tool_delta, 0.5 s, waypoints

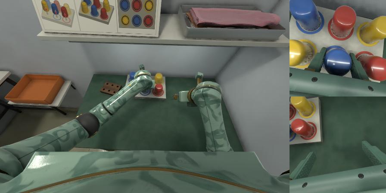R 207 475 294, -1 86 50, 100 -1 4, 110. L 3 539 414, 5 86 51, 100 0 -9, 52. Base. Head 0 58. Camera 605, 0 85 53, 100 0 0

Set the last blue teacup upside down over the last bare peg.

R500500500 L496500506500500500495 B500500500
